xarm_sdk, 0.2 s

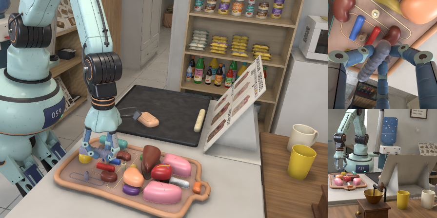R 379 -295 84, 0 2 -100, 0 -100 -2, 26, tips 0 -24 147, 18 10 146, -16 10 146. Base. Camera 677 -970 582, -18 88 -43, 97 24 8
arm.set_servo_cartesian([379.0, -295.3, 84.5, -179.1, 0.0, 0.1])
arm.set_gripper_position(154)
arm.move_thumb(0.0, -23.5, 147.1)
arm.move_index(17.8, 10.3, 145.7)
arm.move_middle(-15.8, 9.7, 145.7)
base.move(0.0, 0.0, 0.0)

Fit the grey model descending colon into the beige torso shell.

arm.set_servo_cartesian([370.7, -331.6, 77.5, -179.6, 0.1, 0.1])
arm.set_gripper_position(64)
arm.move_thumb(0.0, -15.4, 144.0)
arm.move_index(14.3, 3.6, 143.1)
arm.move_middle(-13.9, 5.2, 144.1)
base.move(0.0, -0.2, 0.0)
